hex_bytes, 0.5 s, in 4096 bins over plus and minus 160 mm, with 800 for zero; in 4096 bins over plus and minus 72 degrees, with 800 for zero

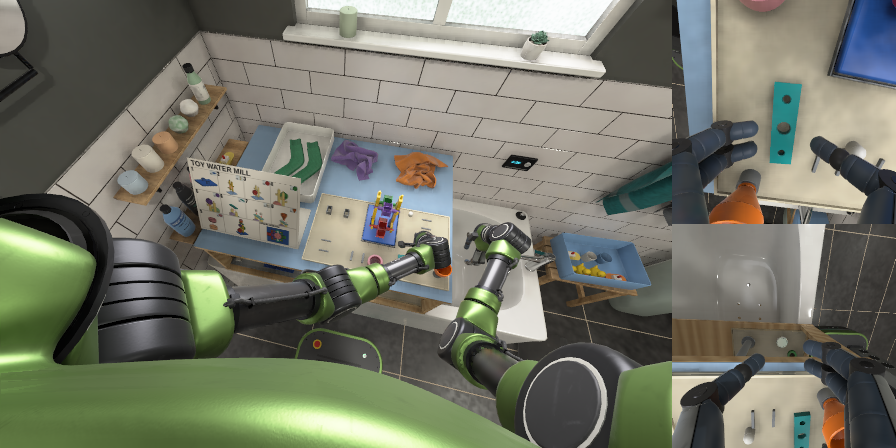R 491 870 348, 0 100 -9, -7 -9 -99, 42, tips 0 -30 145, 12 29 146, -12 29 147. L 292 888 340, 0 100 0, 13 0 99, 51, tips 0 35 132, 12 -33 133, -12 -34 133. Base. Camera 929, 0 88 48, 100 0 0

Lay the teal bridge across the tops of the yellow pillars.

800800800800800800AB88008008008008008008008008007F980A92A810800800AC98007BD7E68008427E68008467E5800800800
